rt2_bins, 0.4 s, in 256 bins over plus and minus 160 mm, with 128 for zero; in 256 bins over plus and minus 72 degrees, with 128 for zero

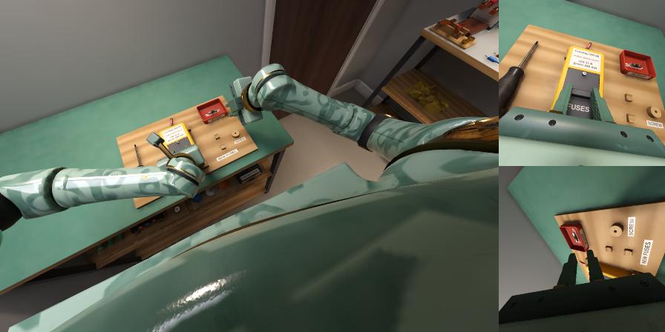R 494 -142 123, 60 28 -75, -78 4 -62, 20. L 452 57 71, 76 4 -64, 6 -100 0, 35. Camera 125 -26 536, 37 -18 -91, -44 -90 0

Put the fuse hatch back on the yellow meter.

0 128 128 128 128 128 128 209 129 127 125 128 128 128 255
